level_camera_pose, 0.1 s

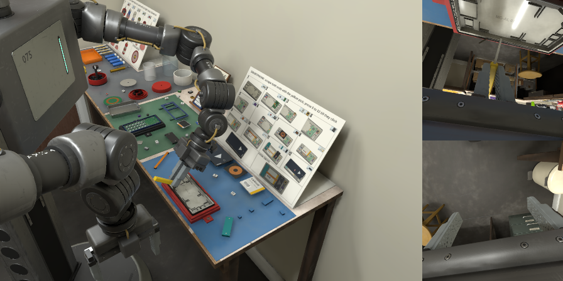R -163 618 422, 0 100 0, 81 0 59, 110. L -106 717 768, -54 76 -36, 55 -1 -84, 11. Base. Camera 797, 0 60 80, 100 0 0
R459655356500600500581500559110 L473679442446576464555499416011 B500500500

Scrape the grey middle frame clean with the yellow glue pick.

L463679449445576464555500416000
